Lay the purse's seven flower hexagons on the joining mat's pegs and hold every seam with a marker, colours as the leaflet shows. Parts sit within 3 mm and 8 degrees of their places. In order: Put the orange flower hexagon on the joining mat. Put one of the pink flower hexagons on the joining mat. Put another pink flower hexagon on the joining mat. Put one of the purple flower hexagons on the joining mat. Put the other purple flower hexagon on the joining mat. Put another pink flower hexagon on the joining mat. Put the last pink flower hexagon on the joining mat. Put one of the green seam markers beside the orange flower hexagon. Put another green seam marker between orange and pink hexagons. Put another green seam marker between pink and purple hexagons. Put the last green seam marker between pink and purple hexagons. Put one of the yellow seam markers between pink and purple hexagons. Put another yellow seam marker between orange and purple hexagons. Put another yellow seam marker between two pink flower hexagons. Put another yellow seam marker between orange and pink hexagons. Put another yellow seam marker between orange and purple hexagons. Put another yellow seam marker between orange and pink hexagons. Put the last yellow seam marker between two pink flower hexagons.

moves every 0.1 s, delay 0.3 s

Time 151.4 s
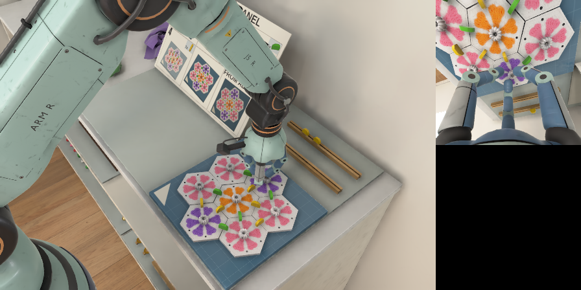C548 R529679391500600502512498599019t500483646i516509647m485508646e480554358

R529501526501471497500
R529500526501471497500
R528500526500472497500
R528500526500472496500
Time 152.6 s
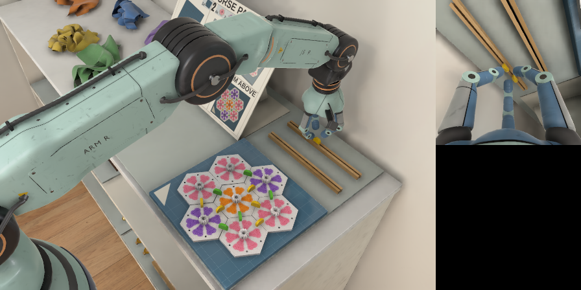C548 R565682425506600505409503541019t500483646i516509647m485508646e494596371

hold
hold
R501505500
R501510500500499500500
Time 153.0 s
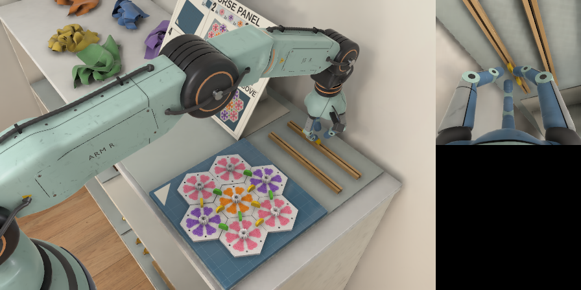C548 R566684425507600506408505538019t500483646i516509647m485508646e494598372

R500512500
R500509500
hold
R500501500
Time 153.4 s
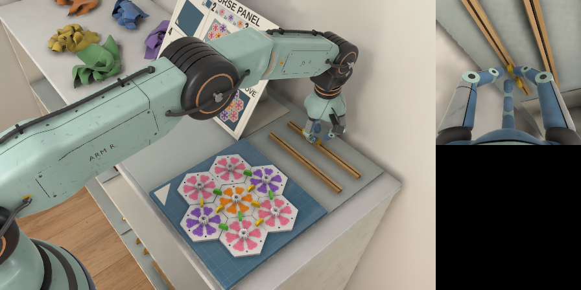C548 R566687425507600506407505537019t500483646i516509647m485508646e495601372

hold
hold
Rt500504501i495497500m504498501
hold
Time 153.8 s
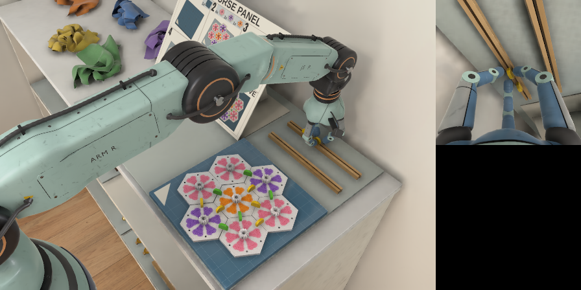C548 R566689425507600506407505537019t500483646i516509647m485508646e495601372

Rt500505500i495497500m504498500
Rt500506500i495497500m506497500
Rt500506500i499499500
Rt500502499i496498498m503499498
Rt500504497i491494495m506497496
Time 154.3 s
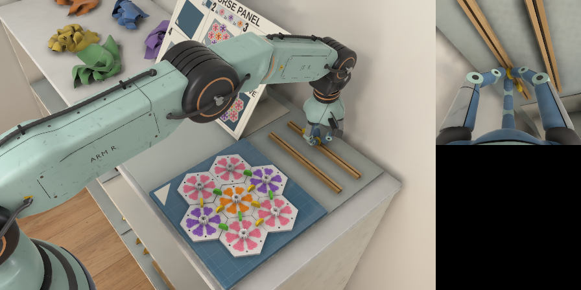C548 R566689425507600506407505537011t500487647i511507647m488507647e495601372

Ri490493494m506497496
R501499501t500504497m506498497
R501491500i492494495m505500497
R498482499
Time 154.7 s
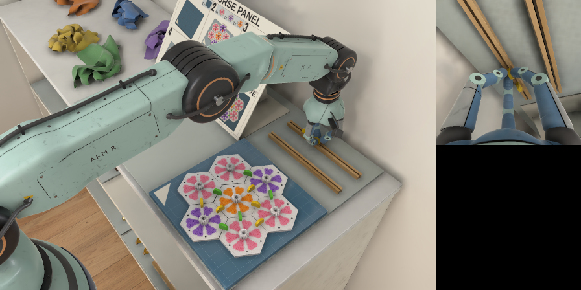C548 R566689425507600506407505537007t500489647i510507647m491504646e495601372

R488477492500503501500m505501498
R475478484500507502500i493494495
R465485477500509503500
R458494473499510504500
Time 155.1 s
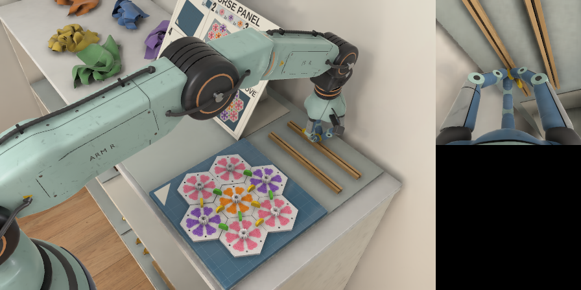C548 R565684425507600506407505538006t500490646i510506647m491504645e493592371

R457500472498511504500
R457500472498512504500
R457500472498511505500i492493496m504502499
R456500472498511505500
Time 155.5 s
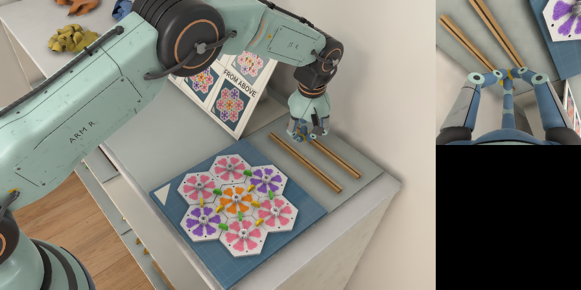C548 R549679415504600505414501550006t500490646i511507647m491504645e486568366

R456501472498512504500
R457501472498511504500
R459503474498510504500
R464507477498510504500
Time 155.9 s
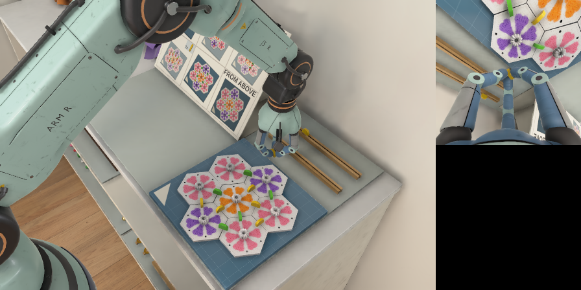C548 R530679402500600503424498565006t500490646i511506647m492505645e478555361

R476513484498507503500i492492494
R489516493
R496512498
hold
